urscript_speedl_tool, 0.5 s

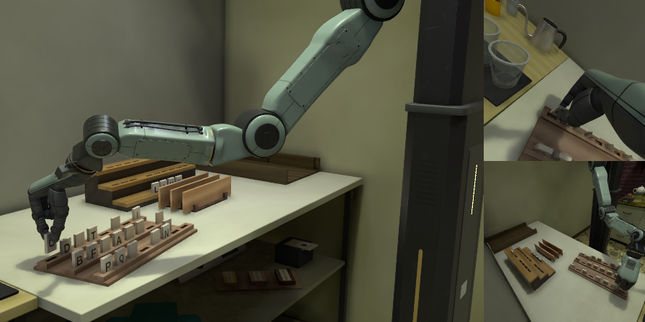R -413 397 1118, -5 100 2, -89 -6 44, 0, tips 20 44 149, 22 66 151, 8 52 83, -13 49 74. Base. Camera 477, 0 20 98, 100 -1 0

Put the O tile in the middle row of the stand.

speedl(in_tool([-0.107, 0.030, -0.065, 0.01, 0.00, 0.02]), a=5)
rq_move(254)
set_thumb([0.000, 0.000, 0.000])
set_index([0.000, 0.000, 0.000])
set_middle([0.000, 0.001, -0.005])
set_ring([0.000, 0.003, -0.008])
set_base([0.000, 0.000, 0.000])
